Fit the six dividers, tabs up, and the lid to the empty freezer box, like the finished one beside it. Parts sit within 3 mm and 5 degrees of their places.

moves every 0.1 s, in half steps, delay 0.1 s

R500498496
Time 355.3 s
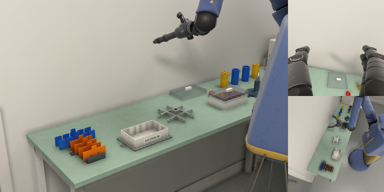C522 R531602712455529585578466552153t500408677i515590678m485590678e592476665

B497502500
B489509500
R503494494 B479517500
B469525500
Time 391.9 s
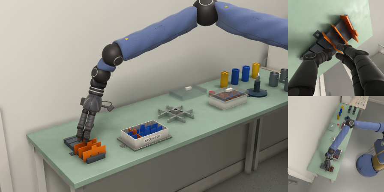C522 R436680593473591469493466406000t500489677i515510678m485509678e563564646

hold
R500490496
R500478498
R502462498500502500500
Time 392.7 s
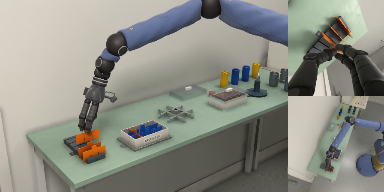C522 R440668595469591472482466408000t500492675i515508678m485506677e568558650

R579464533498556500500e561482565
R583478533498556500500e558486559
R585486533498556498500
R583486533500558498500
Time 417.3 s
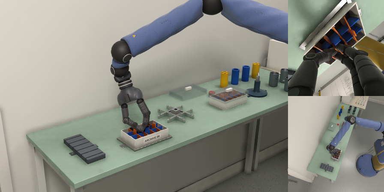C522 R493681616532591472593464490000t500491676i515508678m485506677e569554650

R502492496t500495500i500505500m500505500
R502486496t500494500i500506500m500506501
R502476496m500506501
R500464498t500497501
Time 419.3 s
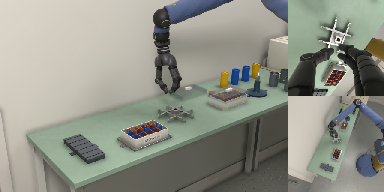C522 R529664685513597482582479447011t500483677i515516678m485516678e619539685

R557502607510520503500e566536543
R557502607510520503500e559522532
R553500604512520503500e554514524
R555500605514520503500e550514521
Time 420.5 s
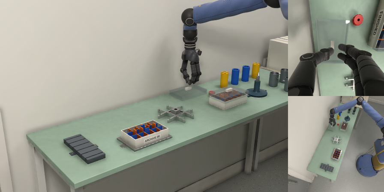C522 R560677747502600497557496418011t500483677i515516678m485516678e653557703

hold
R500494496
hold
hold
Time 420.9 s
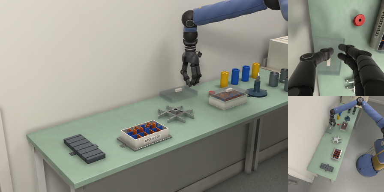C522 R560678747502600497557496418011t500483677i515516678m485516678e653558703

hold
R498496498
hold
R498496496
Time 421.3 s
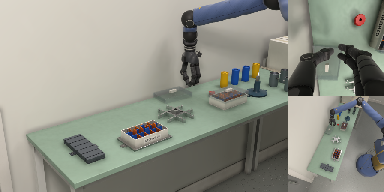C522 R560678747502600497557496418011t500483677i515516678m485516678e653558703

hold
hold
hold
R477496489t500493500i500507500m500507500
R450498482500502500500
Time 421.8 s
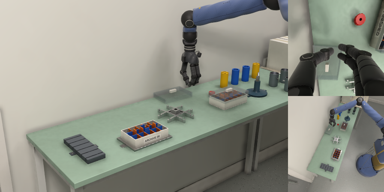C522 R560678747502600497557496418011t500483677i515516678m485516678e653558703

R422500474502504500500
R411502470502504500500
R420500473
R442502480500502502500i500501500
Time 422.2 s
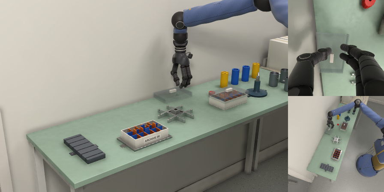C522 R544678743502600497556497417024t500476677i515522678m485522678e638559700

R471510489500502502500
R492518495
R502516498
R502510496
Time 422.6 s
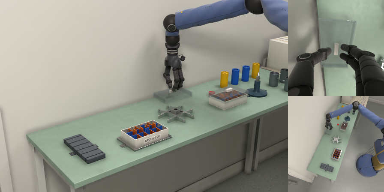C522 R536681741502600497555496416025t500476677i515523678m485523678e631562698

hold
hold
R500496498
hold
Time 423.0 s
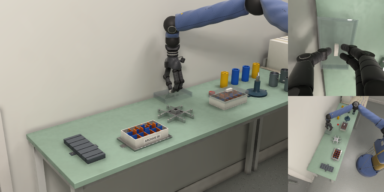C522 R536683740502600497555497416025t500476677i515523678m485523678e631563699

hold
hold
R502496496
R504496496
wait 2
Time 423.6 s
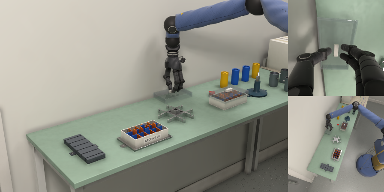C522 R536683740502600497555497416025t500476677i515523678m485523678e631563699

hold
R498500496t500505500i500496500m500496500
R496504496
R498504498t500505500i500496500m500496500
Rt500505500i500495500m500496500
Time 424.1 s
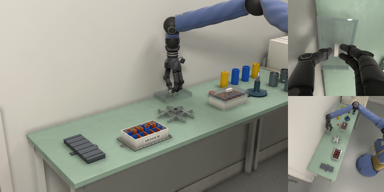C522 R536684740502600497555497416018t500480677i515520678m485520678e631564699

R502498496t500505500m500496500
Rt500505500i500501500m500501500
Rt500501500i500499500m500499500
R500496498t500504498i500496499m500496499
R502486496t500508496i500491497m500491497e487496495
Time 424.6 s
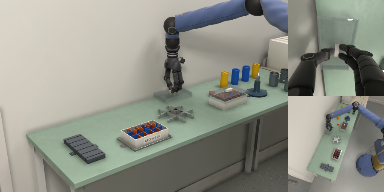C522 R536684740502600497555497416012t500484677i515519678m485519678e631564699

R500470496t500511495i500490496m500490496
R497442488
R495424475i500491497
R484426442m500492497
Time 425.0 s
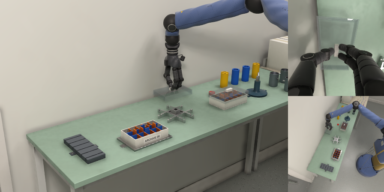C522 R535678740502600497555497416009t500485676i515517678m485516677e631560698

R472438408500498498500
R466458388e480474484
R463476381e477484485
R463484377e473494487
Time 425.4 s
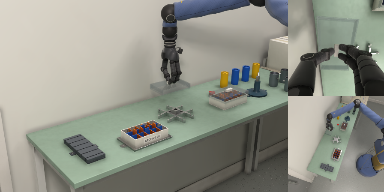C522 R530666723502600498555497417009t500485676i515516678m485516677e632552696

R465486378498498500500e469496487
R465486378e467496484
R463486379e460494480
R463486379
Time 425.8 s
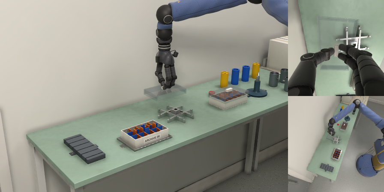C522 R522663696502600498556497417009t500485676i515516678m485516677e626549693

R461484377498498500500
R463486377
R463486377e445488466
R465486378e441466451
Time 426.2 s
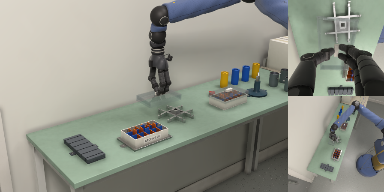C522 R513661670502600498557497418009t500485676i515516678m485516677e616547687

R465486380500498500500e441468449
R463486379e441488453
R463490379e440498455
R464504383
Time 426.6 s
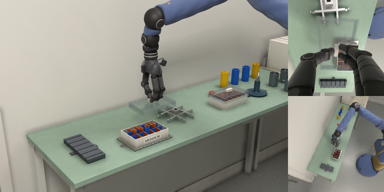C522 R505659644502600498558497418009t500485676i515516678m485516677e603541677

R468518390
R477538419498498502500
R489548455
R498542482
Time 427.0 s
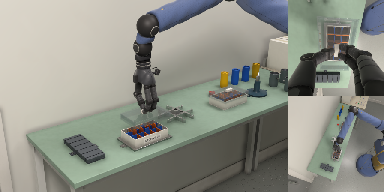C522 R497663622503600498558497419009t500485676i515516678m485516677e590544668

R501530494500500500500e488520499
R500512498e492508497
R500500498
hold
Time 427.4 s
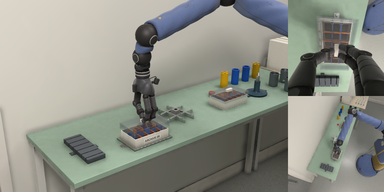C522 R497671619503600497558496419009t500485676i515516678m485516677e587548667

hold
hold
R501498490508500503500
R500498484514500503500
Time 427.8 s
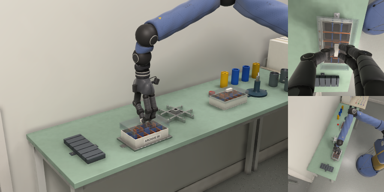C522 R497671620502600498558497419009t500485676i515516678m485516677e587547667

R500502486
R501506492
R502506498
R502504500
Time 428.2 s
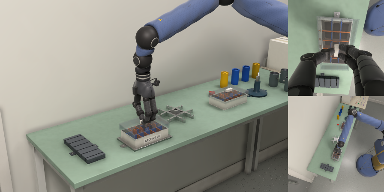C522 R497672618501600503558502419009t500485676i515516678m485516677e585547665

R502500504502500500500
R501498506
R501498506496500500500
R502502504492500499500
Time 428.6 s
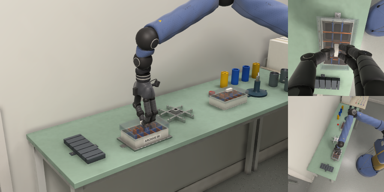C522 R497673619501600504558503419009t500485676i515516678m485516677e585547665

R502506502492500499500
R500506496494500499500
R501510494
R501516494
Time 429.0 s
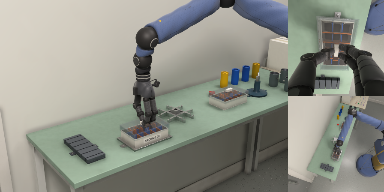C522 R497674620502600498558498419009t500485676i515516678m485516677e587550668

R500520496
R500524498
R500524496
R500520496
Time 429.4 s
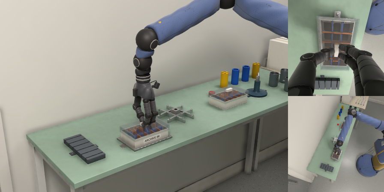C522 R497675620501600498558498419009t500486675i515517677m485517677e586551668

R502512496
R502502496
R502500496
hold
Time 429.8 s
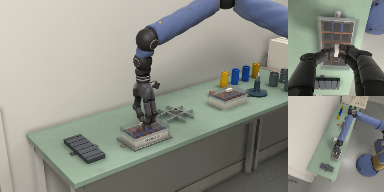C522 R497675620501600498558498419009t500485675i515517677m485517677e587551668

hold
R500502496t500505498i500496499m500496499
Rt500501500i500500501m500500501
R500500496t500499500i500502500m500502500
R500496496t500497500i500503500m500503500e498500498
R500488496t500496499i500504499m500504499e502492498
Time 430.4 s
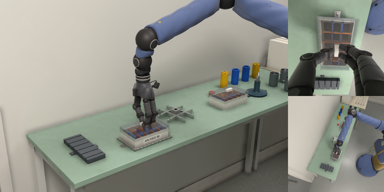C522 R497675620502600498558498419012t500484676i515518678m485518678e587551668

R502476496t500490500i500508500m500508500
R504462496500500502500t500489500i500509500m500508500
R506448497501500508500t500491501
R525426493506500523500t500495501m500504501
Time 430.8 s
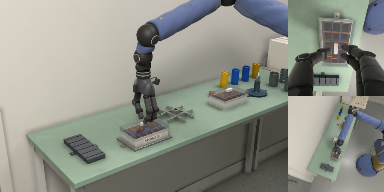C522 R497669619500600498558498419030t500474676i515526678m485526677e588548668

R548414485510500537500e593448550
R566422481511500543500
R571440475510500539500
R556460480507500527500
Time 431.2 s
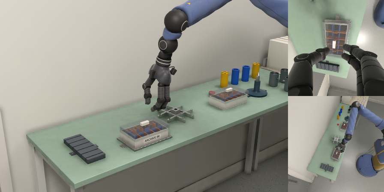C522 R508653617473596506556520419036t500471677i515528678m485529678e606537677

R536476486505500513500
R515488492502498504500
hold
R502498498
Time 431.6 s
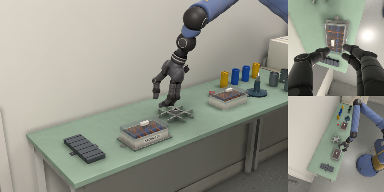C522 R514649615463593509554528421036t500471677i515528678m485529678e615535681

hold
hold
hold
hold
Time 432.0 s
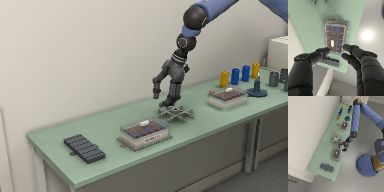C522 R514648615464593508554528420036t500471677i515528678m485529678e616535682

hold
hold
hold
hold
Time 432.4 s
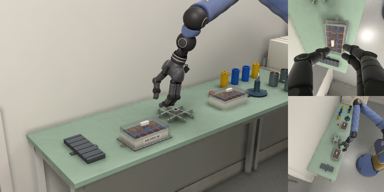C522 R514649615464593508554528421036t500471677i515528678m485529678e616535682

hold
hold
hold
hold
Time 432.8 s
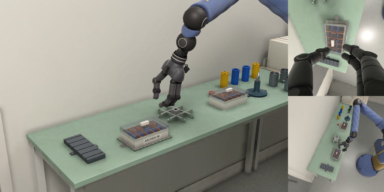C522 R514649615464593508554528421036t500471677i515528678m485529678e616535682

done
